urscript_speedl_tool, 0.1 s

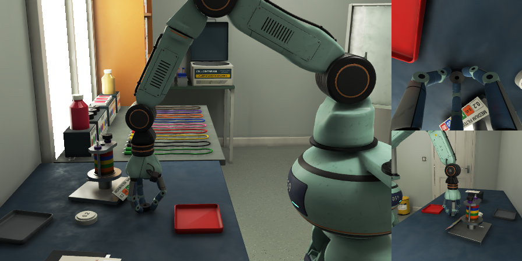R -138 500 1060, 1 100 0, -100 1 10, 23, tips 0 -20 146, 17 10 147, -16 9 146. Base. Camera 516, 0 26 96, 100 0 0

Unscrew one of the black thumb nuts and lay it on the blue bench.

speedl(in_tool([0.000, 0.000, -0.011, 0.00, 0.00, 0.00]), a=5)
rq_move(216)
set_thumb([0.000, -0.035, 0.010])
set_index([0.046, 0.026, 0.015])
set_middle([-0.036, 0.015, 0.010])
set_base([0.000, 0.000, 0.00])
